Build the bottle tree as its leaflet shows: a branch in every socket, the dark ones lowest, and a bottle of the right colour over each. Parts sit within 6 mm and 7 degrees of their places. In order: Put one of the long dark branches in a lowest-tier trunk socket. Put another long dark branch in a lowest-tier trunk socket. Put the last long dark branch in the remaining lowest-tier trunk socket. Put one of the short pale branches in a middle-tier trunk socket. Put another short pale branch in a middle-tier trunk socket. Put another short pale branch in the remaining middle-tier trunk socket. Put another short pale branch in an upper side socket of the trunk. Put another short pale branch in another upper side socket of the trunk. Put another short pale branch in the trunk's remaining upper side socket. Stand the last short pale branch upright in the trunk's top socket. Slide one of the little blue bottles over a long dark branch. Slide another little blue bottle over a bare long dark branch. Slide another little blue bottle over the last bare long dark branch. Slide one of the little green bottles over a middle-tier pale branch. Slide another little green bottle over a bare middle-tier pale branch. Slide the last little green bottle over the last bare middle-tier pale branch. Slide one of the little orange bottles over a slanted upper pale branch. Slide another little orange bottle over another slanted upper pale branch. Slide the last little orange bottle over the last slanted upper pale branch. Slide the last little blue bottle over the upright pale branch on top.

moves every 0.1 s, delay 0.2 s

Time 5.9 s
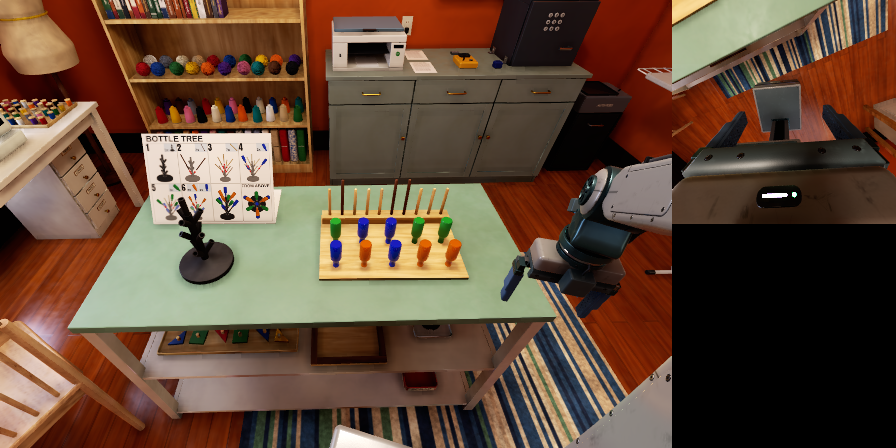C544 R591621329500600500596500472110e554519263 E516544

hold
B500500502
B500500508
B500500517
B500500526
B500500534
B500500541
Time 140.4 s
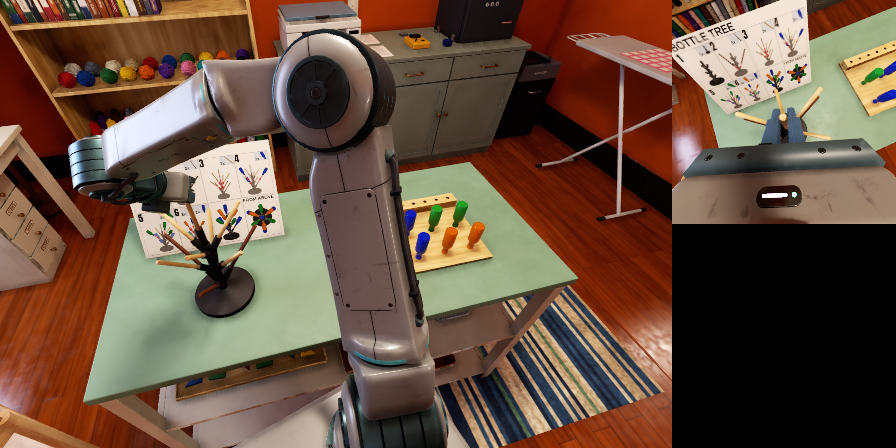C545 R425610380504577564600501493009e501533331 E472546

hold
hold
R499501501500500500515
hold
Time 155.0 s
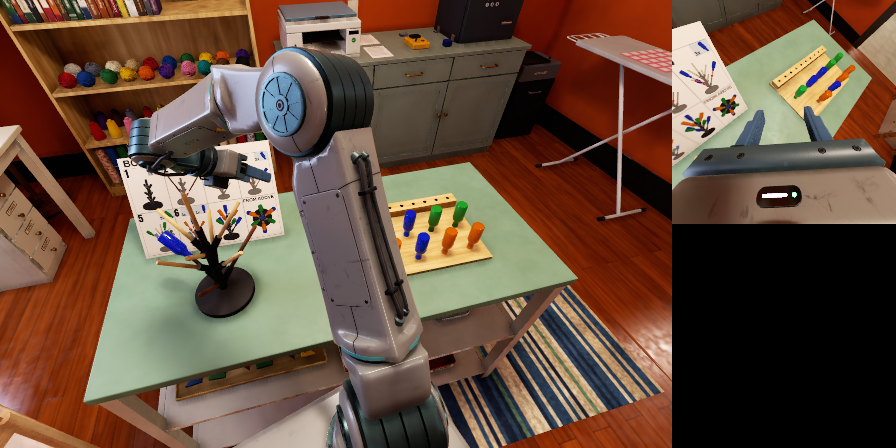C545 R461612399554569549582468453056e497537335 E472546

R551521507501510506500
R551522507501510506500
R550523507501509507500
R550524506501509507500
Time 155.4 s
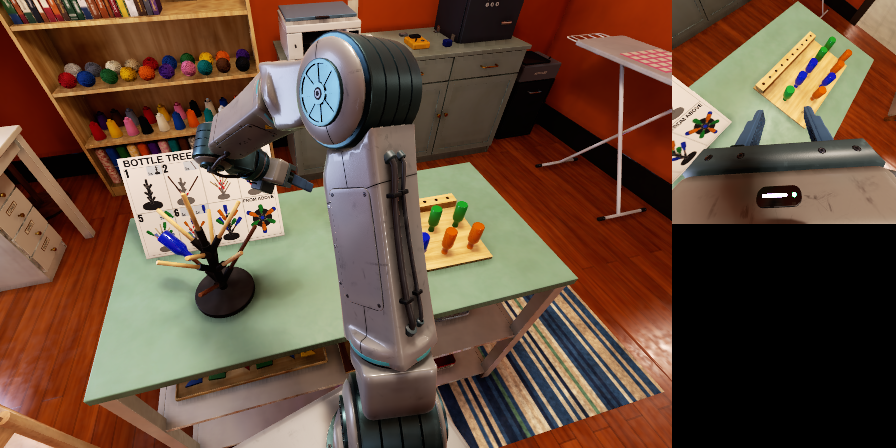C545 R484620402554573542577476441056e508533332 E472546

R550525505501509506500e524494491
R549526505501509506500
R549527505501510506500
R548527504501510506500
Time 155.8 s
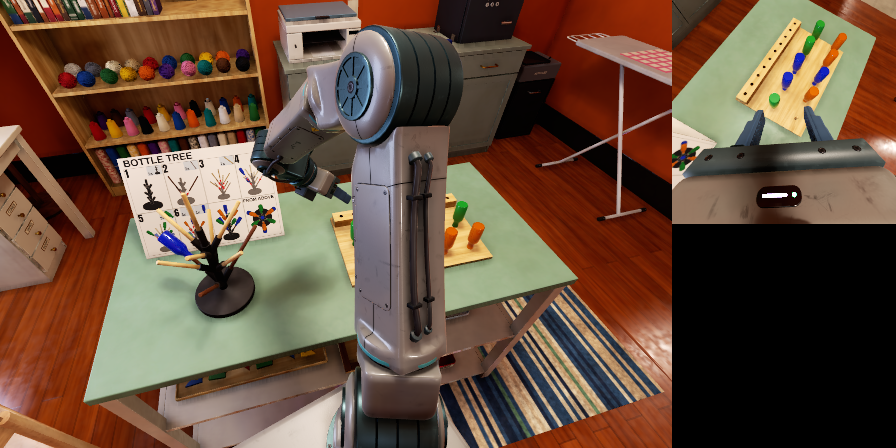C545 R506630404553577536570484431056e517533332 E472546

R548527503501509506500
R549528502501509506500
R548529502501509506500
R547530502501509506500
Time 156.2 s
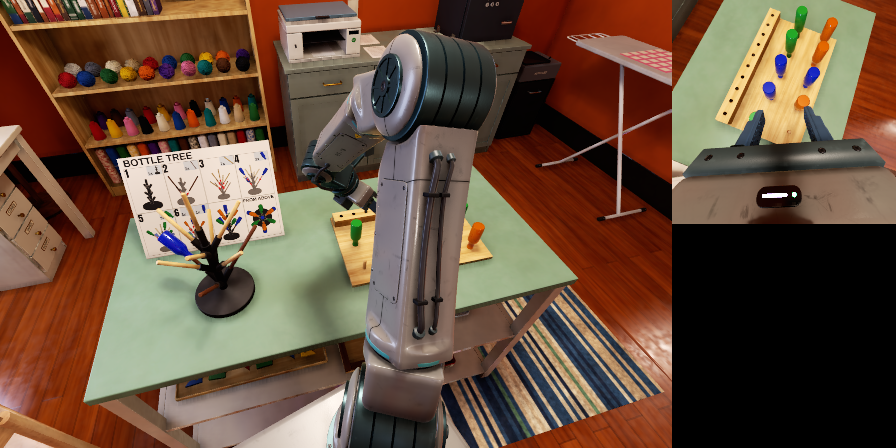C545 R527641405550581530561492421056e525535334 E472546

R547530501501509506500
R544528500501508505500
R538526500501506504500
R528522501501504503500
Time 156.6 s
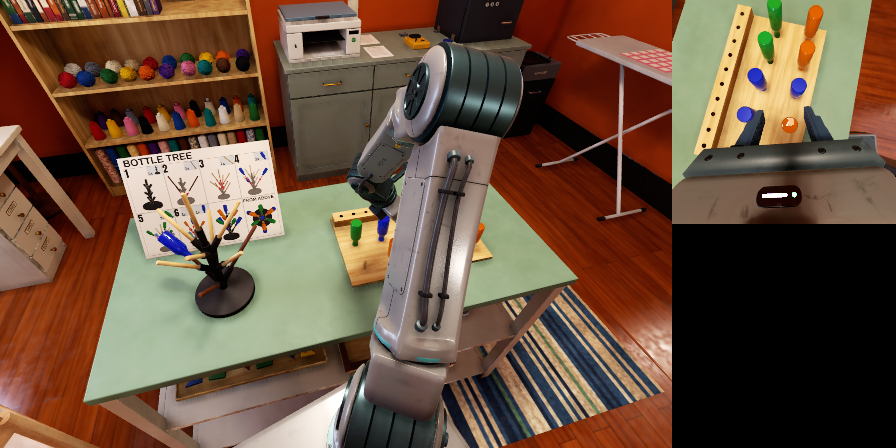C545 R548654405546585524550498413056e535539338 E472546

R518518501
R509512502500501500500
hold
hold
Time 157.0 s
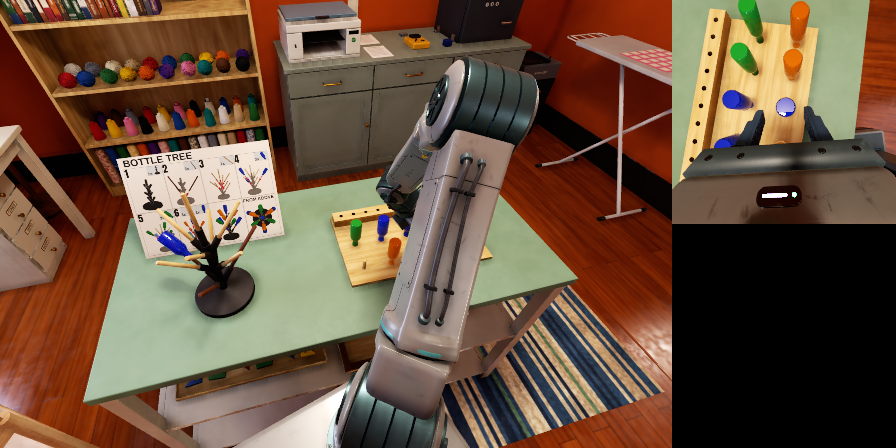C545 R561663405543587522544501410056e542544342 E472546

hold
R500501501
hold
hold
R500501501
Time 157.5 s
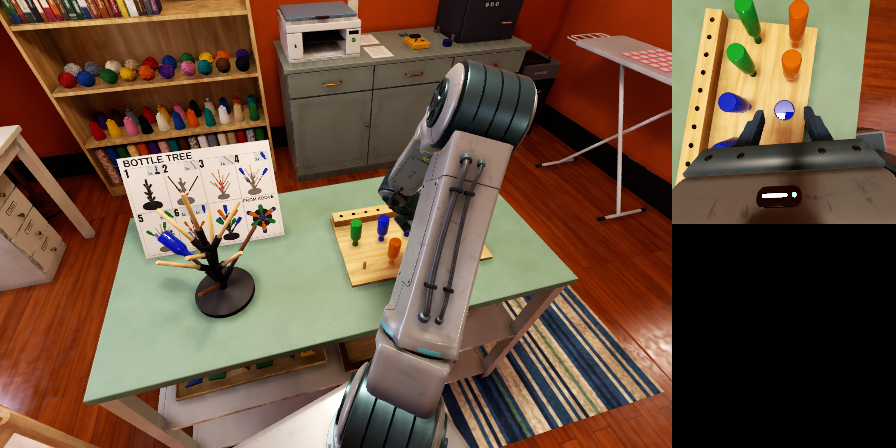C545 R562664405544587522544501410056e542544343 E472546

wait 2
R503513503
R506525505501499499500
R507529505e507512509
R506525504
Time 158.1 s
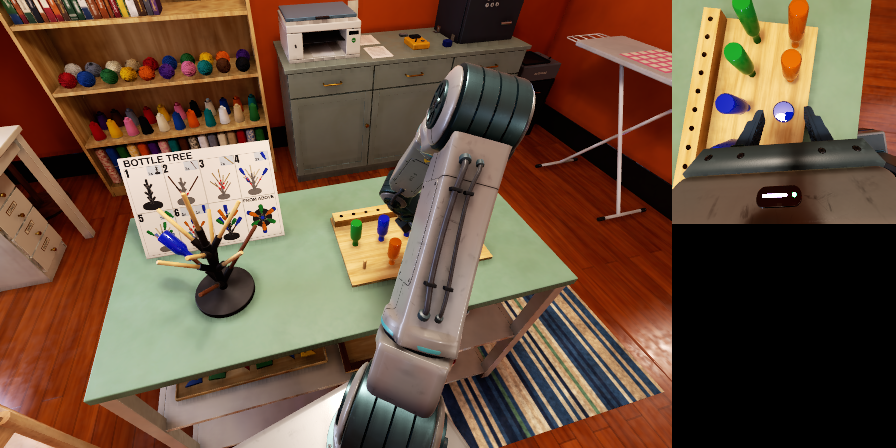C545 R563667406544587522544501410056e542545344 E472546

R504518503
R502512503500500500460
R501507502500500500460
R501503501500500500460
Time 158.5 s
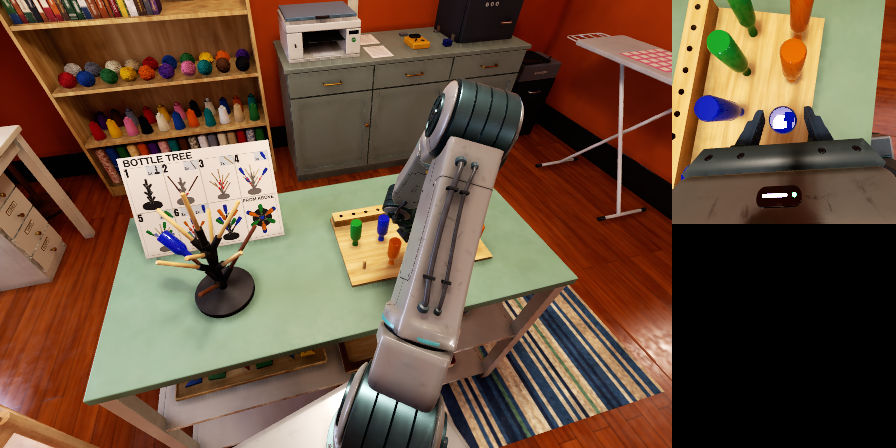C545 R565676407544587523544501410056e544552350 E472546

R500502501500500500490
R500502501500500500490
R500502501499500500490
hold
hold
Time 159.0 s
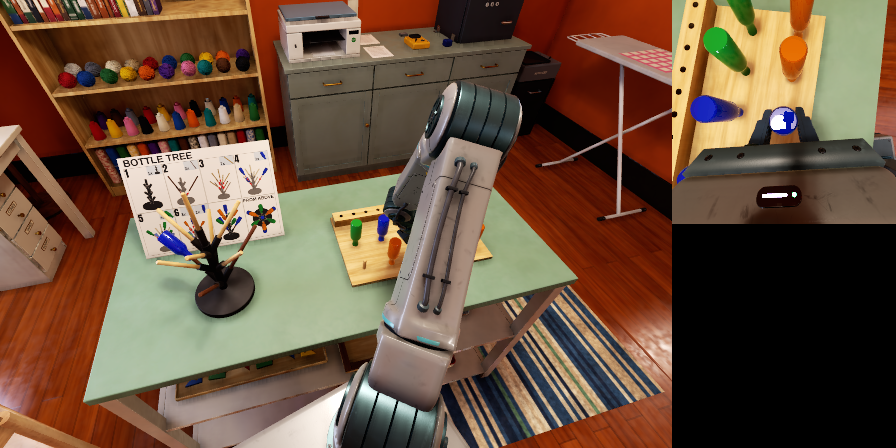C545 R565677407544587523544502410033e545553350 E472546

hold
R500492501
R500481501
R500470502
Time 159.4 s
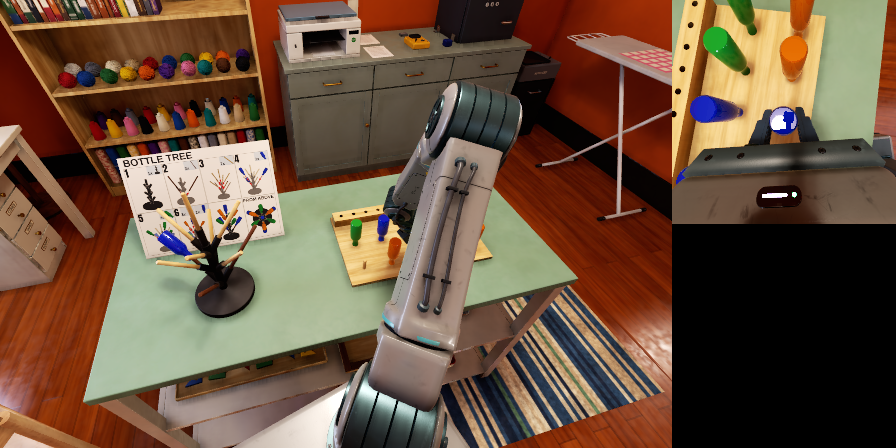C545 R565677407544587523544501410033e545553350 E472546

R497464502
R486463504501500500500
R475465506502501500500
R464467507503501500500
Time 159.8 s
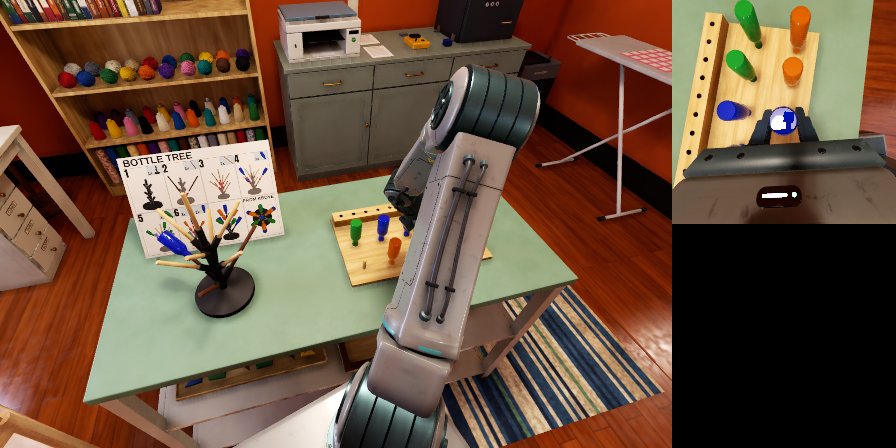C545 R564663407544587523544501410033e544546344 E472546

R458468506504500501500
R455469502505500501500
R454471500505500501500
R453473498505500501500
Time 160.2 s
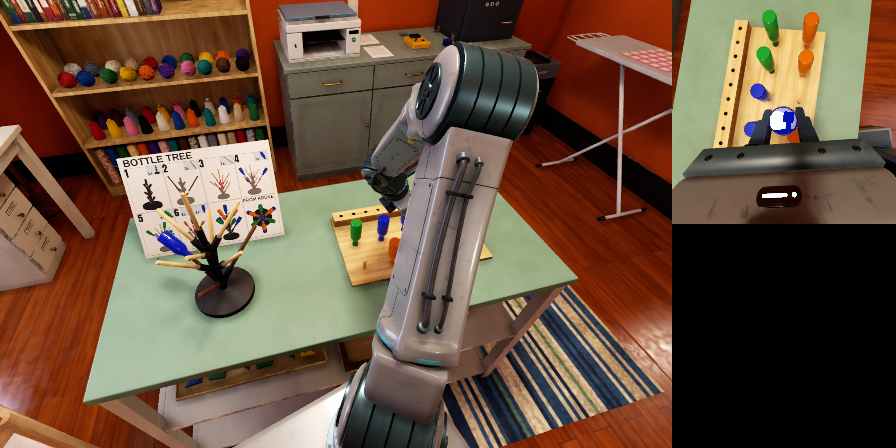C545 R549648409543586527544507410033e537538336 E472546

R452475496505500501500
R451477493505500501500
R451478491505500501500
R451480488505500501500
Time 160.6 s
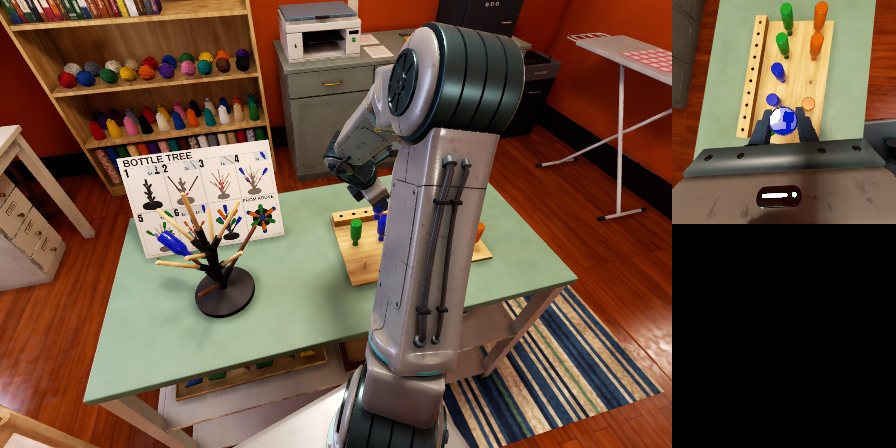C545 R529636407542584534544514411033e527531329 E472546

R451482485505500501500
R451483483505500501500
R451485482505500501500
R452488479505500501500
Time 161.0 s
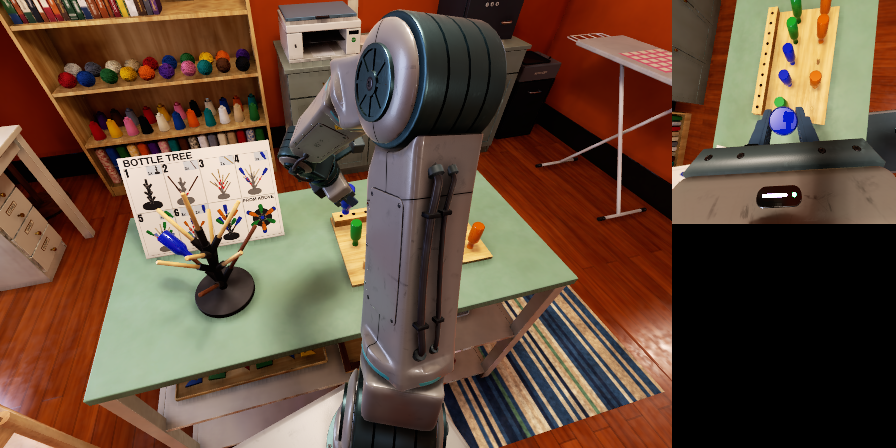C545 R508627400541582541543522413033e519527322 E472546

R453489476505500501500
R454491474505500501500
R454493473505500501500e491493479
R455495471505500501500e492495482
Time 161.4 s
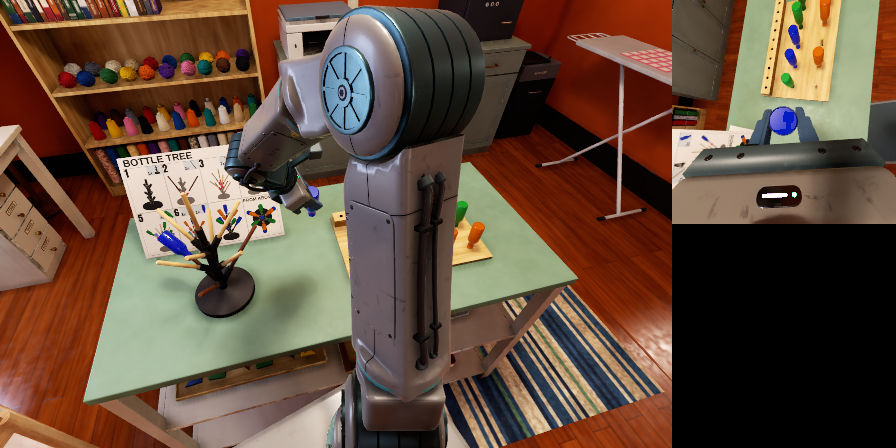C545 R488621390540579547543530415033e513525315 E472546

R456497469505500501500
R457499466505500501500
R458501465505500501500
R460504464505500501500
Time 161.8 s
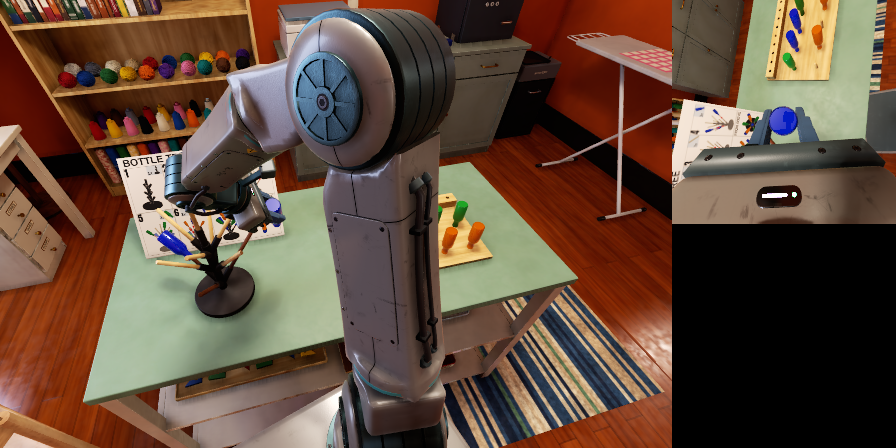C545 R469618377538575554542537417033e507524313 E472546

R462505463505500501500
R464507462505500501500
R465510461505500501500
R466513460505500501500
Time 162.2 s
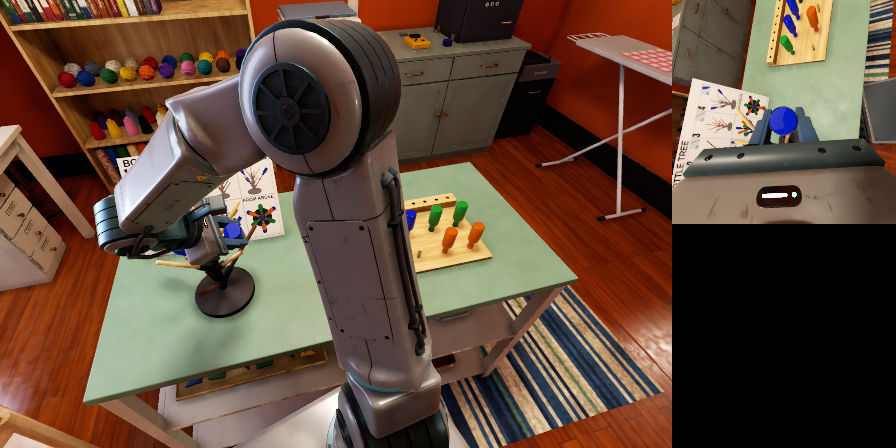C545 R453619360537571560542544421033e499526314 E472546

R469514460505500501500e471510501
R474515464504500501500
R480516470503500501500
R486515480502500500500
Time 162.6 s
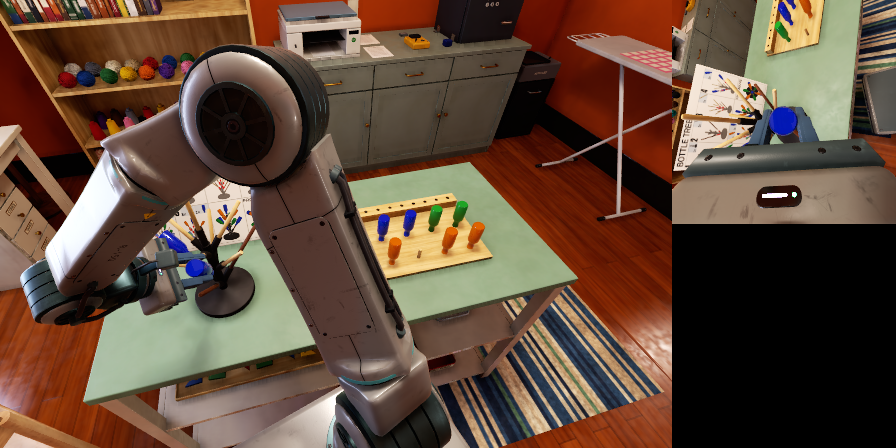C545 R439624343536567565541551424033e486531317 E472546

R491513488
R495508496
hold
hold
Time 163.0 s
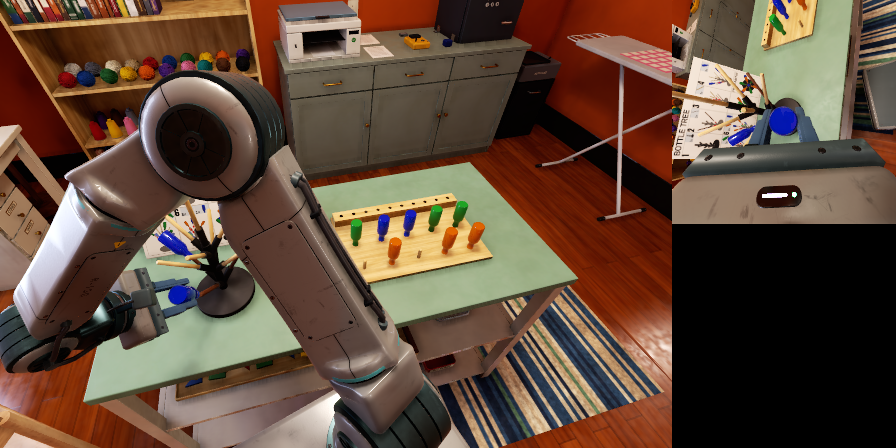C545 R434629335536565567541553426033e476536318 E472546

hold
R500508505500500499507
R500514509500501499500
R499514510
R498510508
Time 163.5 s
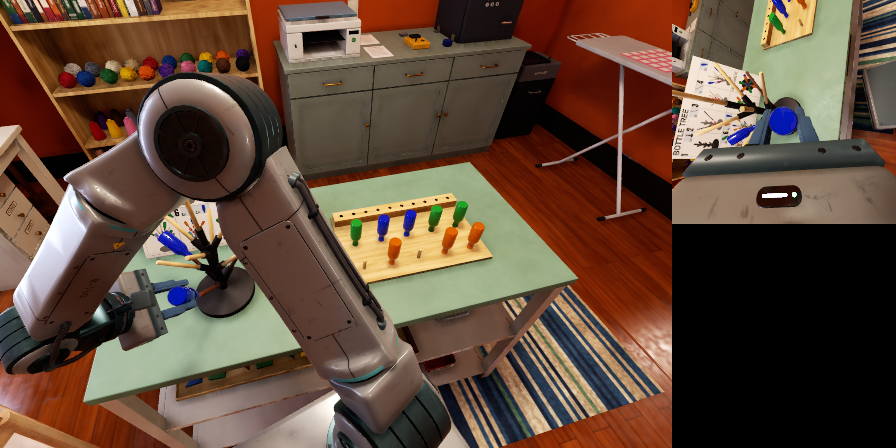C545 R434630335536565567541553426033e475537319 E472546

R499507505501500500500
R499506504
R499509505502500500500
R498513508504500501500
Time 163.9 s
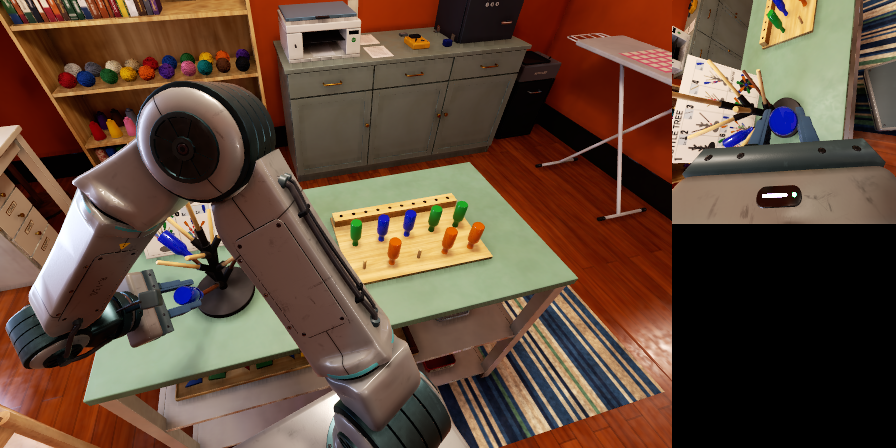C545 R433635338537565567540553426033e473539321 E472546

R497520513507500501500
R497525517510499501500
R496528520509499501500
R496527520507500502500
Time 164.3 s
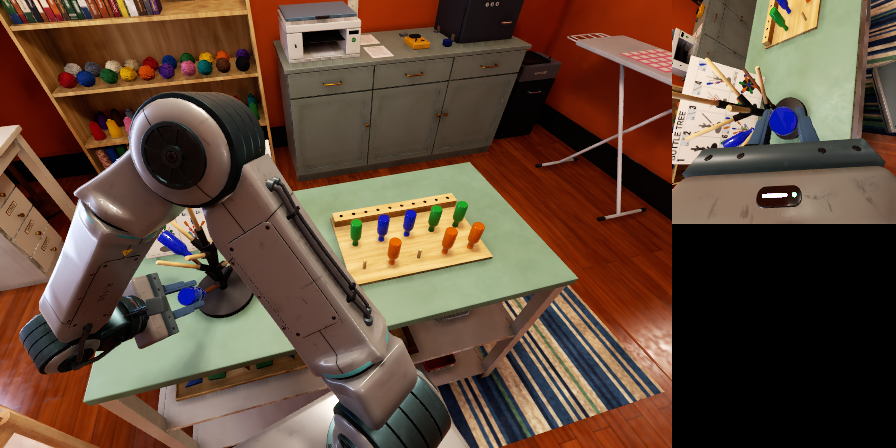C545 R433640341537561570540558429033e468543323 E472546

R497522517504500501500e490514507
R497516513
R498510509
R499507506
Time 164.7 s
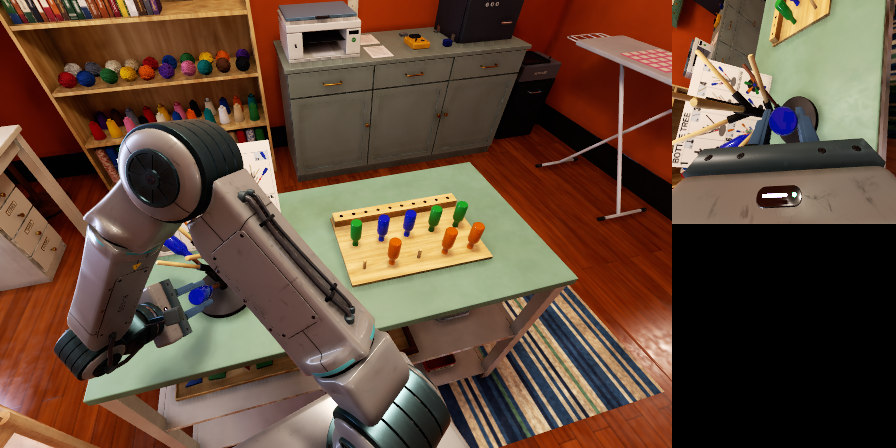C545 R432650349536553577539566436033e461552327 E472546

hold
hold
hold
R499501501500500500519
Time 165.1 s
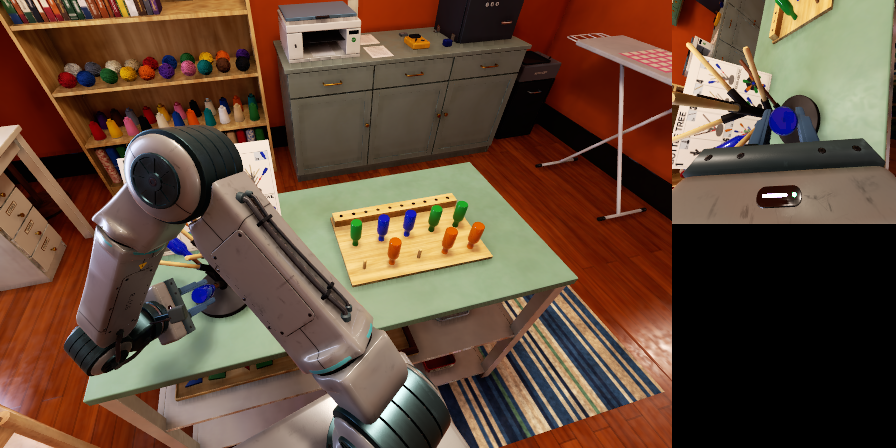C545 R431653352536553577539566436033e460554329 E472546

hold
hold
hold
R499498497
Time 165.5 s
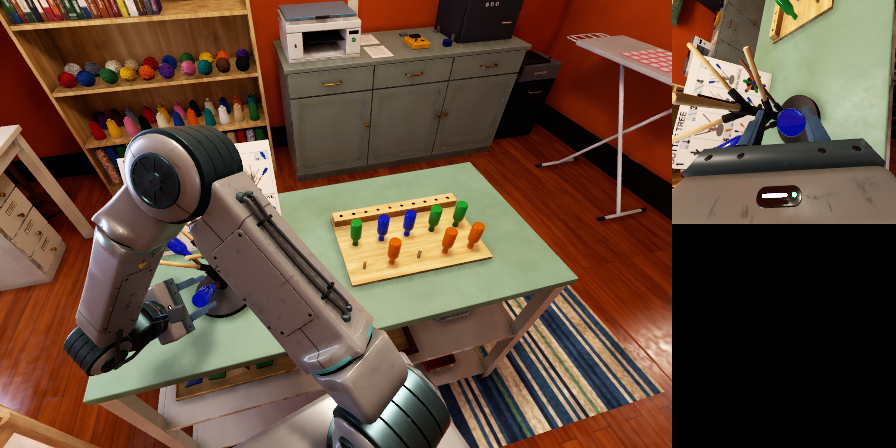C545 R431653352535553577539566436052e460554329 E472546

R498492490
R497486483
R495482478
R504480483499500500504
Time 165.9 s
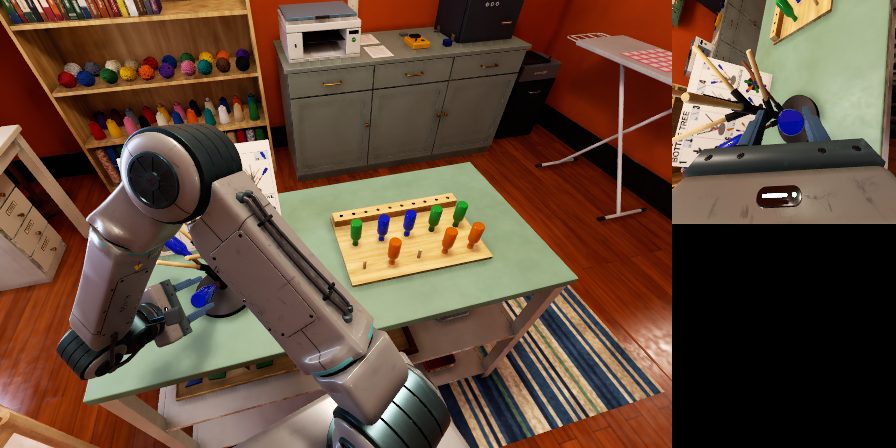C545 R431650349535553577539566436052e460553327 E472546

R521480495498500500500
R535482509495499500500
R542485519493497499500
R542488526492497499500
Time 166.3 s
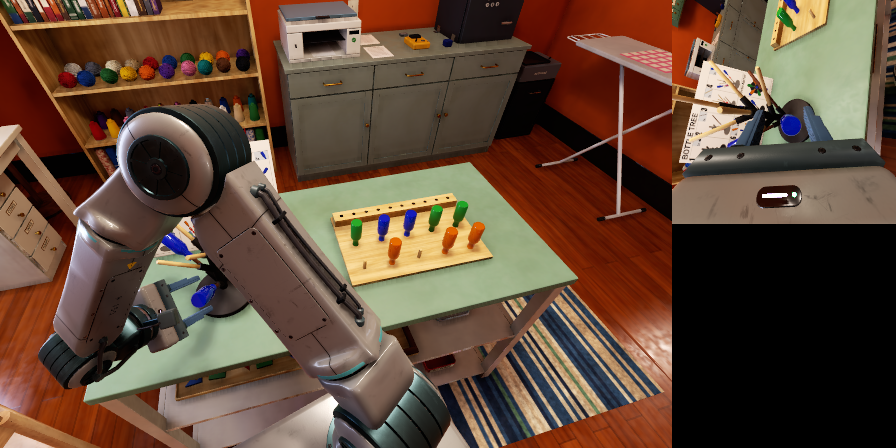C545 R436641343535555576540565435056e466545322 E472546

R540491531491497499500
R538494535490497499500e550474485
R536497537490497499500e545479485
R534500540491496499500e538483485
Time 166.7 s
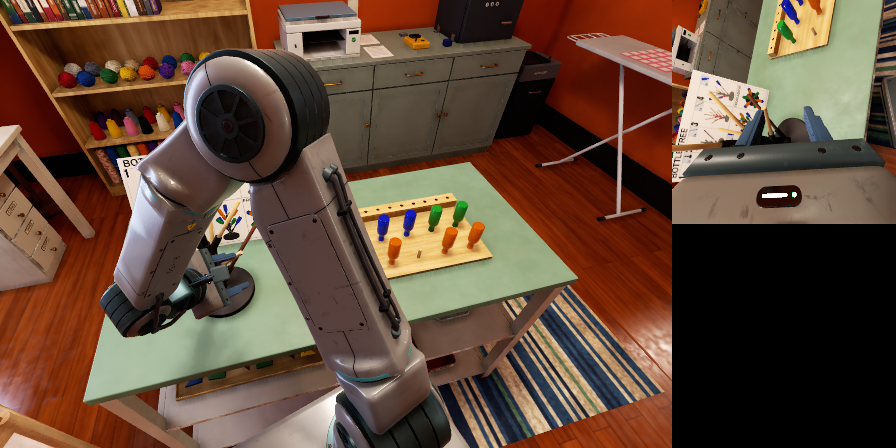C545 R454636355532563570544556430056e486532320 E472546

R531502541491496499500
R530505542491497499500
R530508543491497500500
R530511543491496500500
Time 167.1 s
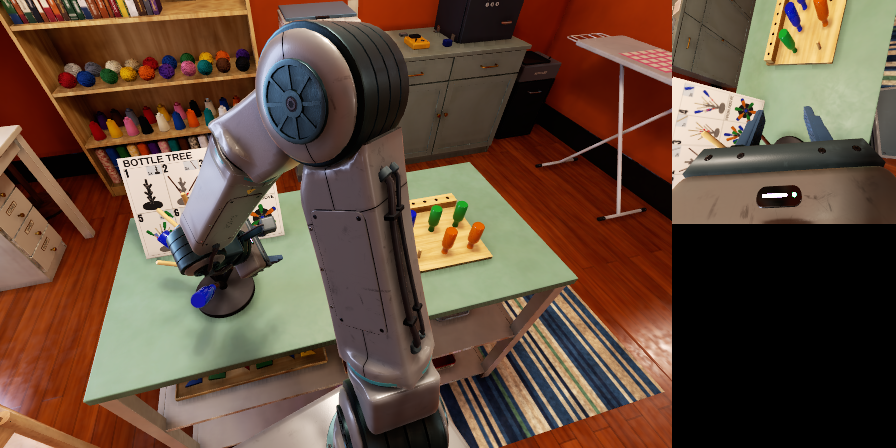C545 R469636371530572562548545425056e501527318 E472546

R530512542491496499500
R531514541491497499500
R532515540491497499500
R534517538491496500500
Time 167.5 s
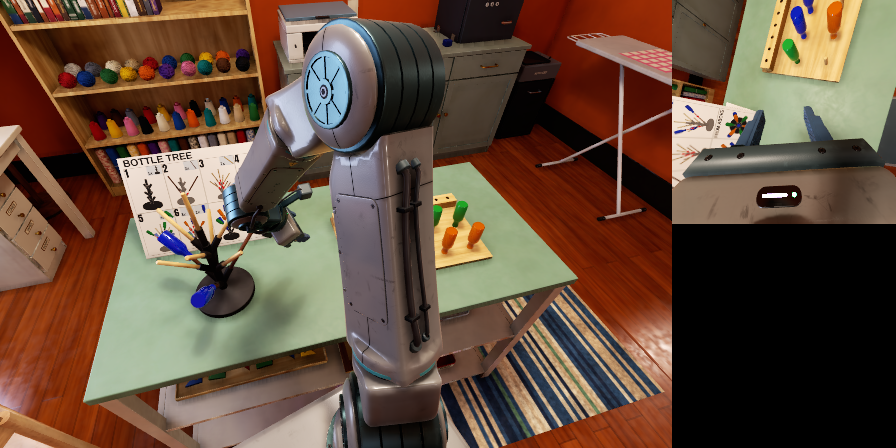C545 R482640389528580553553534422056e509529324 E472546

R535518536491496500500
R537518533491496499500e527509514
R538518531491496499500e529510514
R541519528491497499500e529511512
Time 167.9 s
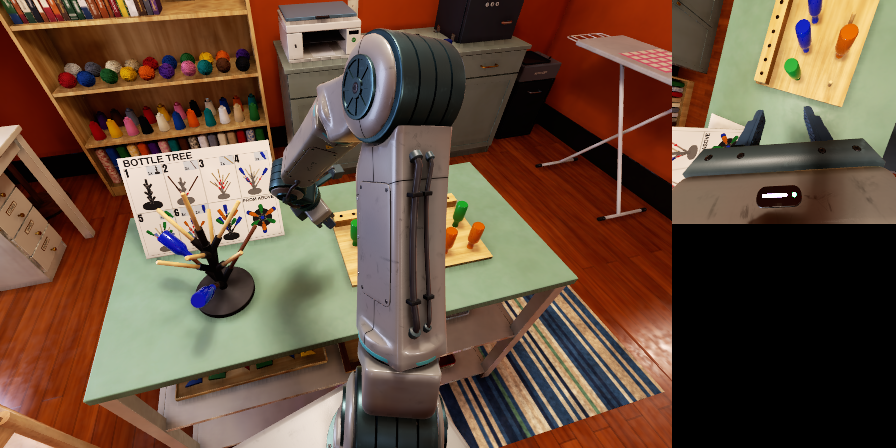C545 R497647405526586543557522421056e517534334 E472546

R543519526491497499500
R544519523491496499500
R545519521492496499500
R543518517493497499500
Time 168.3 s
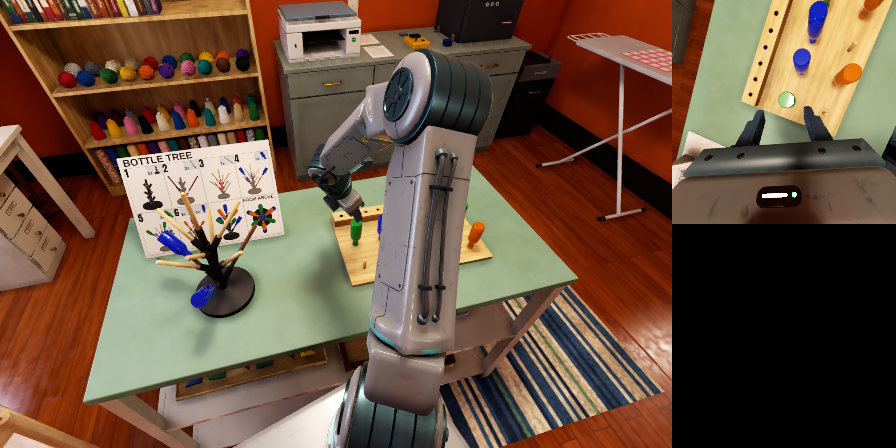C545 R515654416525591532561511422056e529542343 E472546

R538516513494498500500
R529513510496498500500
R520511507497499499500
R511508504
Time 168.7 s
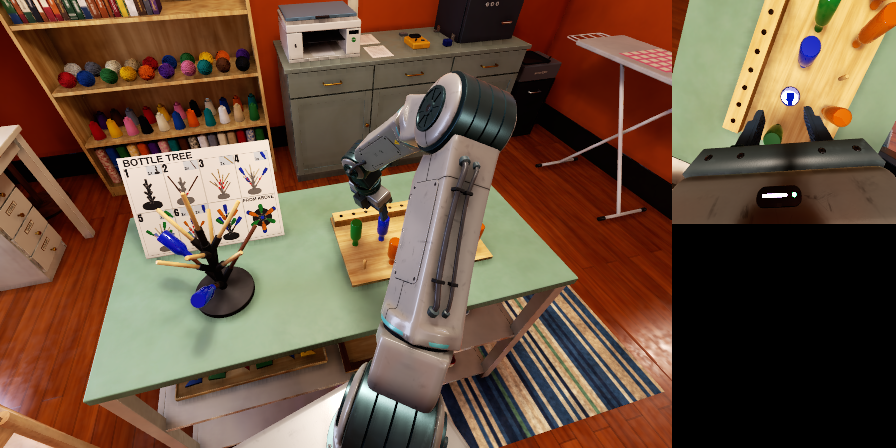C545 R532661423524594524565503424056e541550349 E472546

R504505502500500500500
hold
hold
R499501502
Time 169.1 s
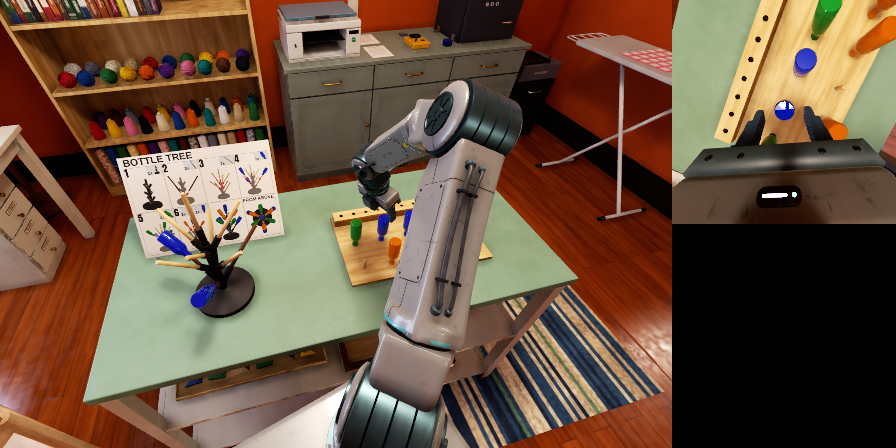C545 R536663424525594523565501424056e544553351 E472546

hold
hold
R499501502
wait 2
R499502501
hold
R500504502
R501515502
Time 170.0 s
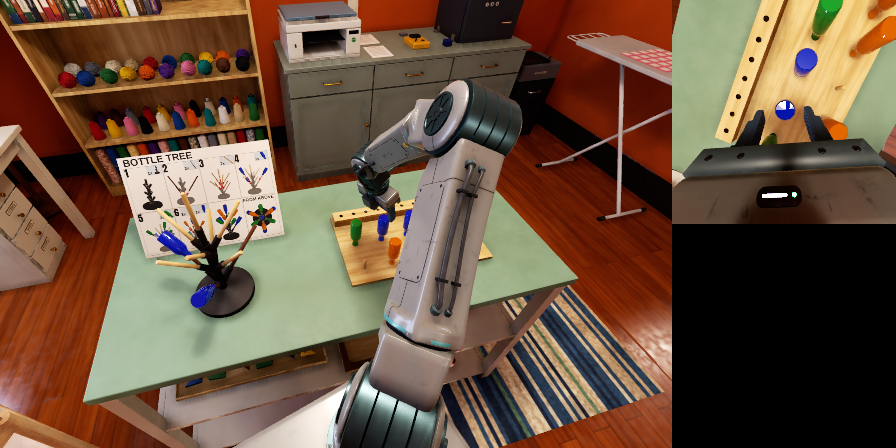C545 R536663424525594523565501424056e544553351 E472546

R503526503500499499500
R504530504
R503527504
R502519503
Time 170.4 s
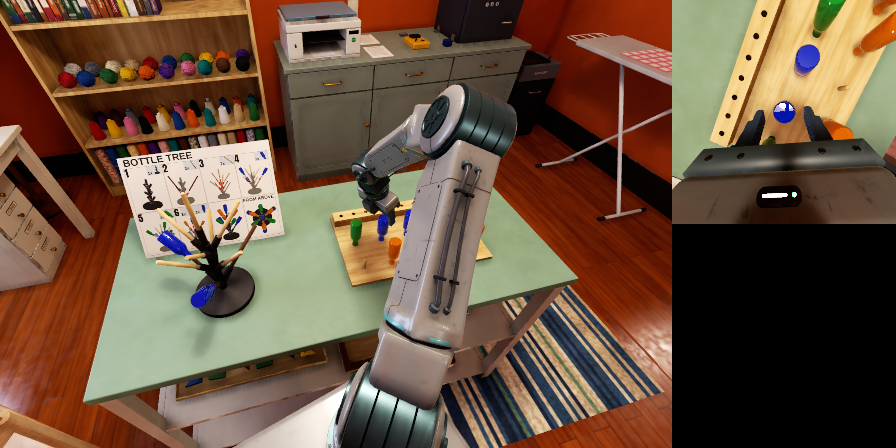C545 R537669424525594523566501425056e544556353 E472546

R500512503500500500460
R500506502500500500460
R500504502500500500460
R500503502500500500490
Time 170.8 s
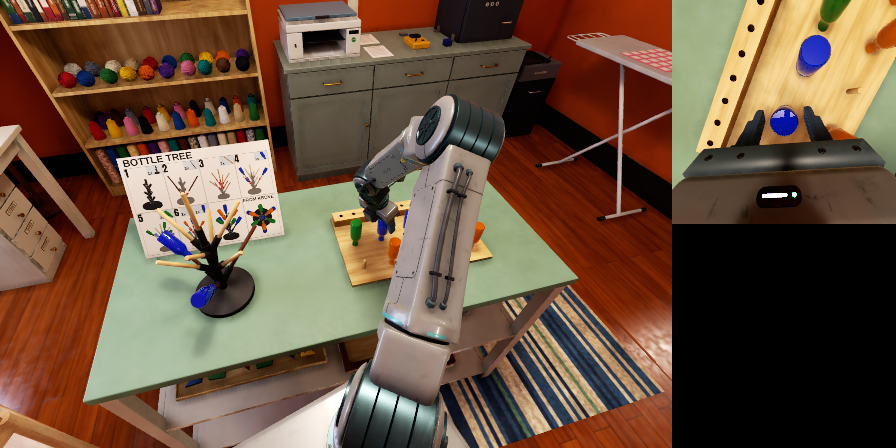C545 R538677425525594523566501425048e544561357 E472546

R500503502500500500490
R500503502500500500490
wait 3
R500493501
R500482501
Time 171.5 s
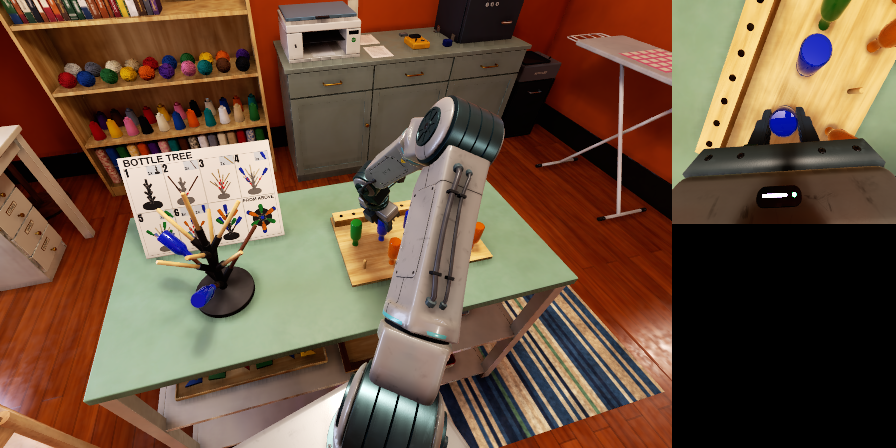C545 R538677425525594523566501425033e544561357 E472546

R499470501
R497463501
R491461499498499502500
R481461497497498504500
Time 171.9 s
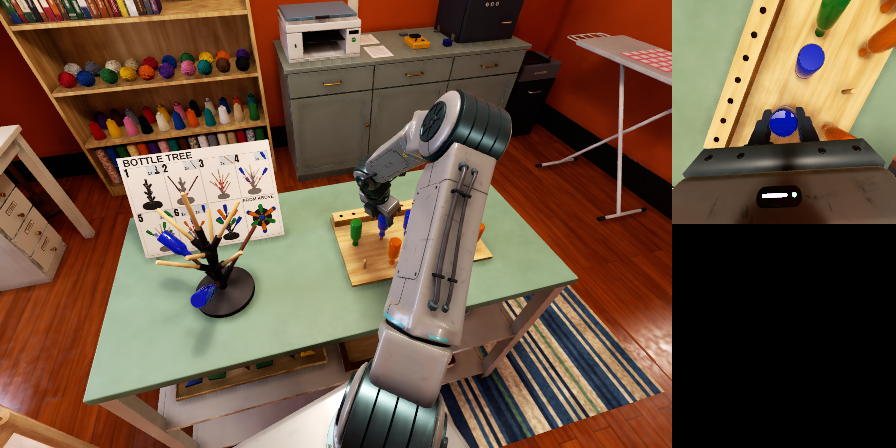C545 R538669425525594523566501425033e545557354 E472546

R473461496496497507500
R466460495495496509500
R462462494495495509500
R458465493495495510500
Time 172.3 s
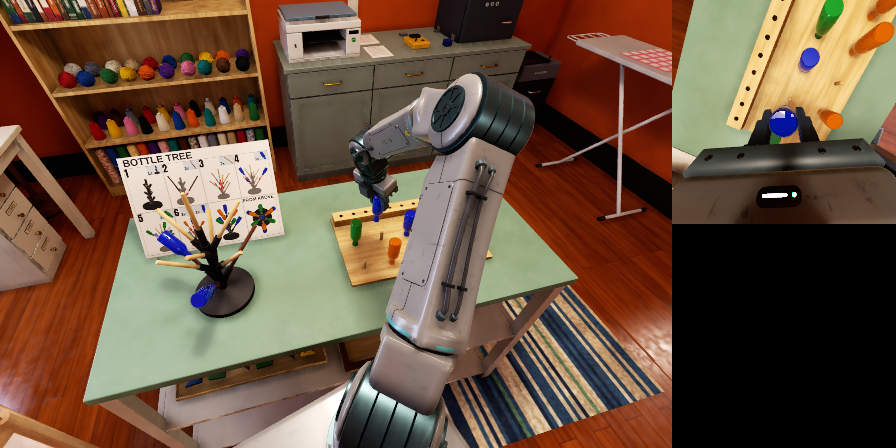C545 R531652424519596520568502427033e546549346 E472546

R454469492494496510500
R452474491494496510500
R448479491494495510500
R446484490494495510500
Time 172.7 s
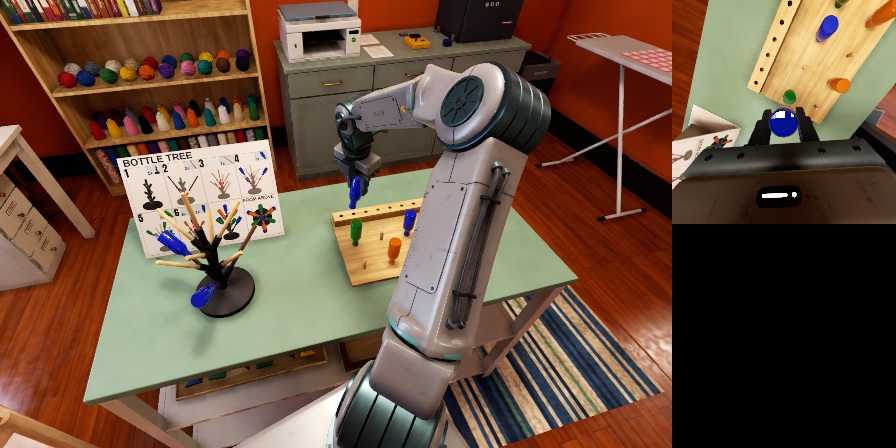C545 R514636420505599514572506431033e545545342 E472546

R445489489495496510500e502500500
R445493487495496510500e504503502
R446497486495496510500e506509507
R446500486495495510500e504511509
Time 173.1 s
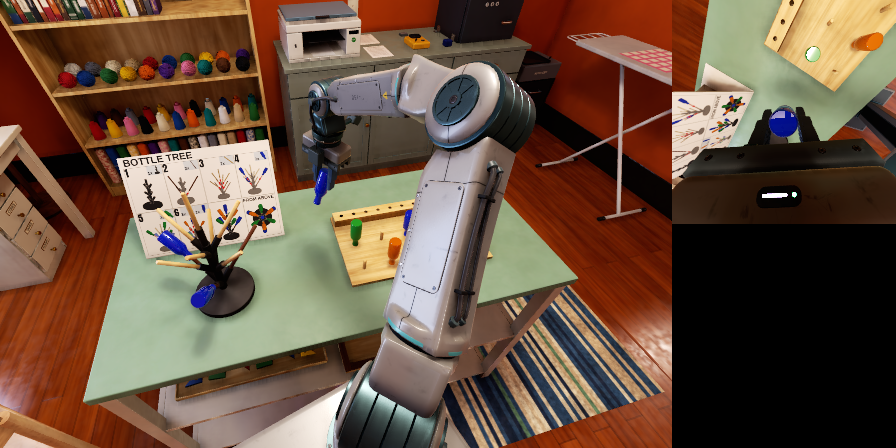C545 R491628414490599506575511435033e543547345 E472546

R452503488495496508500e504512510
R460505489496497507500e504510508
R472507492498498505500e503504503
R482508495499499503500
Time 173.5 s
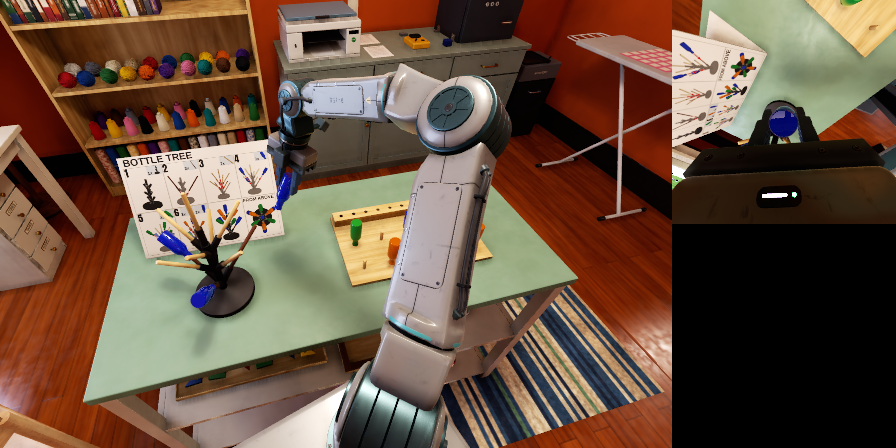C545 R469627408477597497578517439033e542554352 E472546

R491506498
R497503501
hold
hold
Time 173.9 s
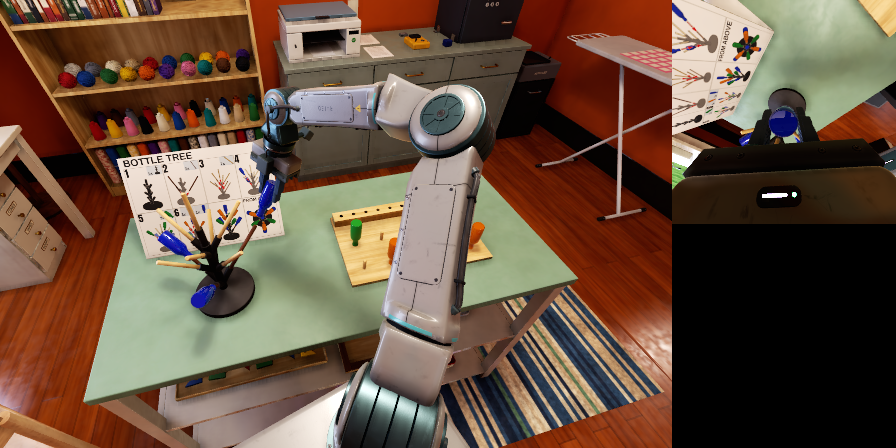C545 R460630405472596495578519440033e541557355 E472546

R495508499500500498507
R491515496501500497500
R491515496
R494510498
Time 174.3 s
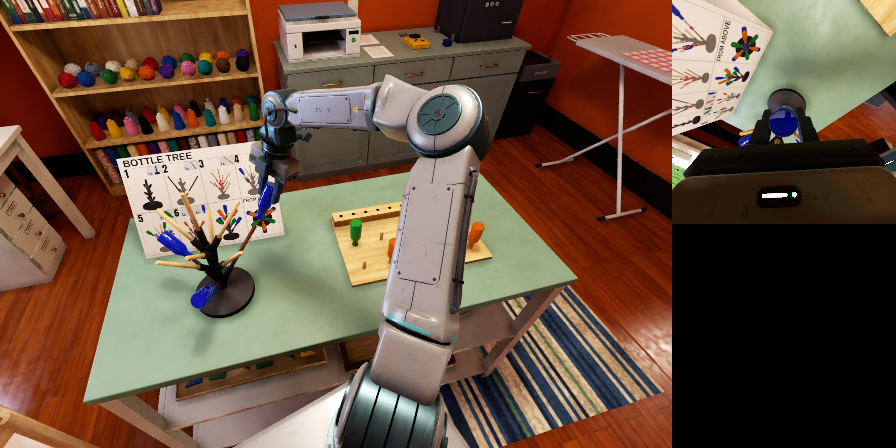C545 R459632404474596495578518440034e540558356 E472546

R497507499
R497506500
R495508499499500502500
R493512497497500504500
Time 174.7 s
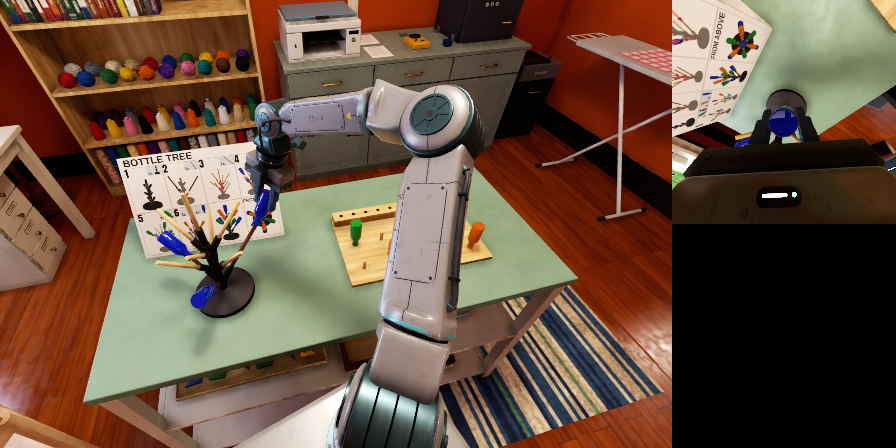C545 R457636402475597495578518441034e538558356 E472546

R490520495495500506500
R486527492494500508500
R484529490495500508500
R484527490496500506500
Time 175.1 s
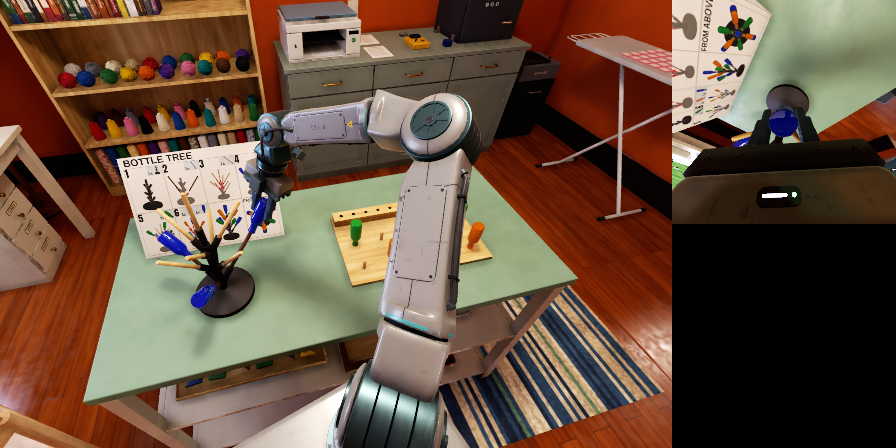C545 R454642400468594491577520440034e539562359 E472546

R486522491497500503500
R489517493
R493510496
R496506498
